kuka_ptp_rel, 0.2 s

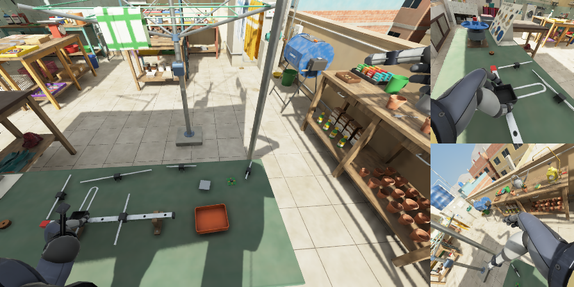R joints 127 63 -78 140 -116 97 -19, 457 -214 634, 81 49 -32, 48 -87 -11, 96, tips 15 -12 123, 21 106 124, 4 106 125, -13 107 122, -28 104 102. L joints -39 14 31 120 -16 -55 117, 285 558 97, 65 19 -73, 26 -96 -1, 28, tips 19 -17 124, 18 -76 125, 6 -45 62, -10 -43 56, -22 -42 51. Torso joints 824. Base. Camera 128 12 721, 71 14 -69, 20 -98 0

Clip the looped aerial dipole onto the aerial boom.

R: PTP_REL {A1 0.13, A2 0.73, A3 0.24, A4 0.34, A5 0.29, A6 -0.15, A7 -0.25}
L: PTP_REL {A1 -0.68, A2 0.08, A3 0.67, A4 2.11, A5 0.90, A6 -1.38, A7 -0.68}
L: GRIP(15.2)
L: SET_thumb({thumb_x 0.6, thumb_y 27.1, thumb_z 6.9})
L: SET_index({index_x -1.1, index_y -26.2, index_z 7.6})
